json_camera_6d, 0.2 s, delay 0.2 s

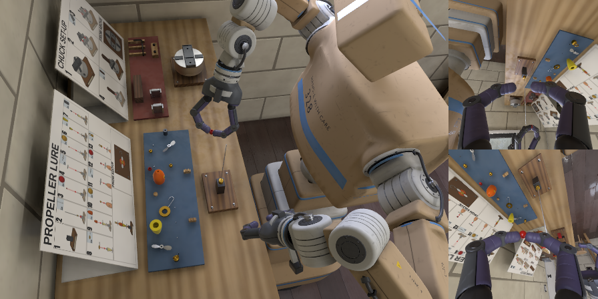R -32 -36 830, -25 83 50, 92 36 -14, 6, tips 0 -13 130, 0 10 131. L 83 163 772, -28 7 96, -90 32 -29, 22, tips 0 20 130, 0 -19 130. Base. Camera 944, 8 -54 -84
{"right": {"position": [-0.032, -0.036, 0.830], "rotation": [0.291, -0.426, 0.857, 0.925, 0.355, -0.138], "gripper": 0.006, "thumb": [0.000, -0.013, 0.130], "index": [0.000, 0.010, 0.131]}, "left": {"position": [0.083, 0.163, 0.772], "rotation": [0.327, 0.945, 0.027, -0.903, 0.321, -0.286], "gripper": 0.022, "thumb": [0.000, 0.020, 0.130], "index": [0.000, -0.019, 0.130]}, "base": [0.000, 0.000, 0.000]}

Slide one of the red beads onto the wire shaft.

{"right": {"position": [0.004, -0.013, 0.807], "rotation": [0.319, -0.417, 0.851, 0.912, 0.379, -0.155], "gripper": 0.000, "thumb": [0.000, -0.010, 0.128], "index": [0.000, 0.007, 0.129]}, "left": {"position": [0.084, 0.164, 0.772], "rotation": [0.327, 0.945, 0.027, -0.903, 0.321, -0.287], "gripper": 0.022, "thumb": [0.000, 0.020, 0.130], "index": [0.000, -0.019, 0.131]}, "base": [0.000, 0.000, 0.000]}
